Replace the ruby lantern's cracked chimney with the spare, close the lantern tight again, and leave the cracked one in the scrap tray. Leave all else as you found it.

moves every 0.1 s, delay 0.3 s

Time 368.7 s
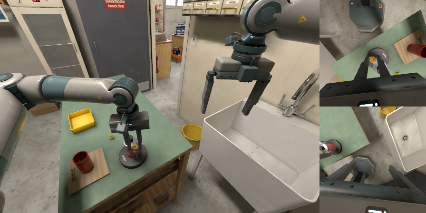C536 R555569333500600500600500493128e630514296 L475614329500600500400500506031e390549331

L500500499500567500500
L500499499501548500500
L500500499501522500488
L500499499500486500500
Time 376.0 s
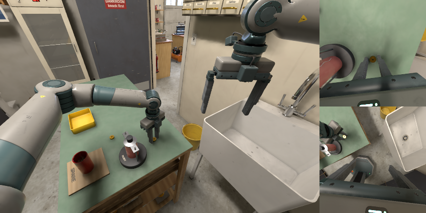C536 R555569332500600500600500493128e630514296 L492642363500600500567500574036e412555340

L486437487500507500503
L484437485500507500500
L482440482500508500500
L474451475499508500500
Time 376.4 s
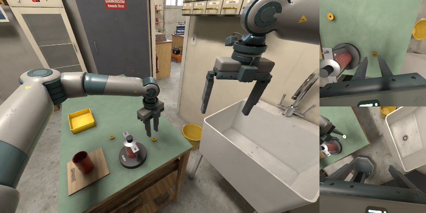C536 R555569332500600500600500493128e630514296 L490625362500600500570499572042e409547339

L466464467499508500500e465480481
L459479460499508500500
L457490459500507500503
L462497464499506501500
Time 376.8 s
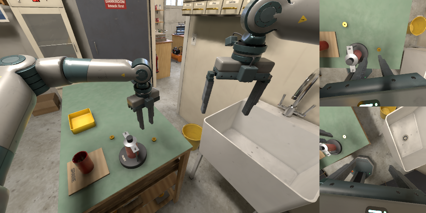C536 R555569332500600500600500493128e630514296 L483607355501600501576499565042e402537334

L471500472499504501500
L484500483
L493500491
hold
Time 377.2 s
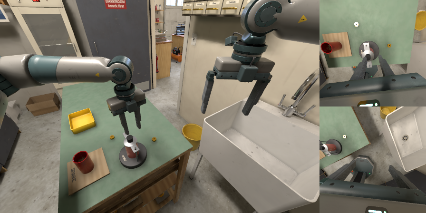C536 R555568333500600500600500493128e631514297 L469603342501600501581499558045e386533326

hold
hold
hold
hold
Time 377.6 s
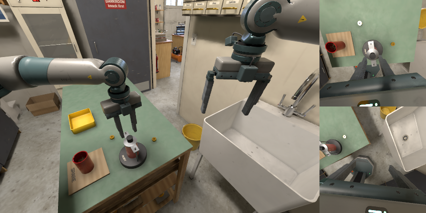C536 R555569333500600500600500493128e630514296 L467603340500600500582500558045e384534324

L499510499
L499519499500501500500
L499526499
L500525500
L500520499
L500516499
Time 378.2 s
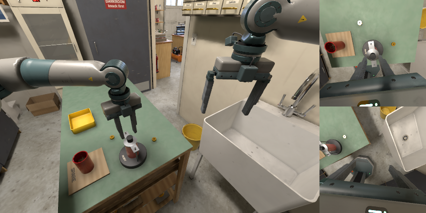C536 R555568333500600500600500493128e630514297 L467606340500600500582500557045e383535325

L500509499
hold
hold
L500500499500500500475
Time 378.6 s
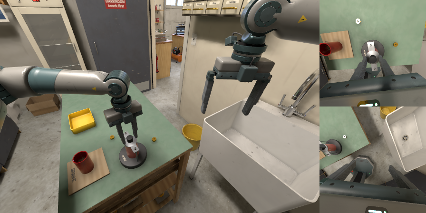C536 R555568333500600500600500493128e631514296 L467613340500600500582500557045e384540326

hold
hold
hold
L500499499501500500492
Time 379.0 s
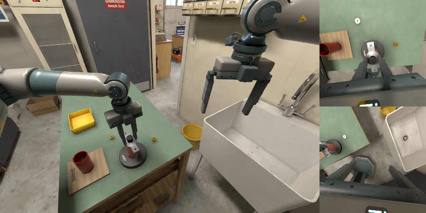C536 R555568333500600500600500493128e631514296 L467615340500600500582500557027e383541326

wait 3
L500494499
L500488499e500492499
L500483499e500489498
L500480498e500488498
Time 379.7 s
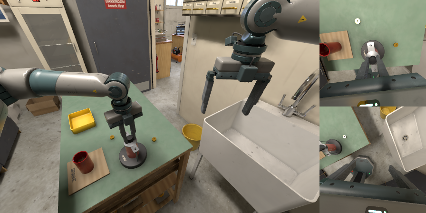C536 R555568333500600500600500493128e631514296 L467614340500600500582500557027e383541326

L500475499e499487497
L501471502e502485498
L504471517e508487502
L508475534499500500500e515490507
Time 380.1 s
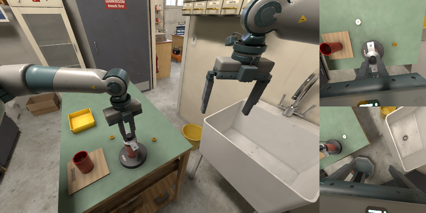C536 R555568332500600500600500493128e630514296 L467609340500600501582500557027e383536325

L511484552
L513492561
L514502564
L514511561
